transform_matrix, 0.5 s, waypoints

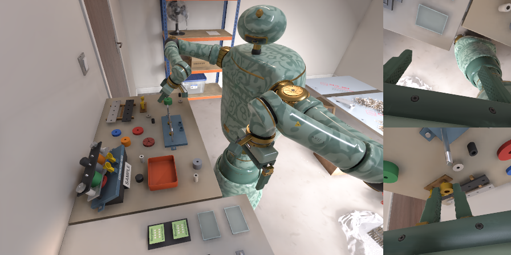R 449 -210 1021, 45 -35 -82, 60 80 -1, 21. L 301 380 1087, 0 0 -100, 0 -100 0, 110. Base. Camera 579 651 1528, -26 -73 -63, -95 32 2
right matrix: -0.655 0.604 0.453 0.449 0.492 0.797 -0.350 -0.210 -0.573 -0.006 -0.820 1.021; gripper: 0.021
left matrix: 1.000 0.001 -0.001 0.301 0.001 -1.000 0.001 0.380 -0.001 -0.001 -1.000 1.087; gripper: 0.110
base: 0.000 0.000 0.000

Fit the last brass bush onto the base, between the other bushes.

right matrix: -0.758 0.387 0.525 0.437 0.314 0.922 -0.226 -0.087 -0.572 -0.006 -0.820 1.049; gripper: 0.013
left matrix: 1.000 0.001 0.000 0.301 0.001 -1.000 0.000 0.380 0.000 0.000 -1.000 1.087
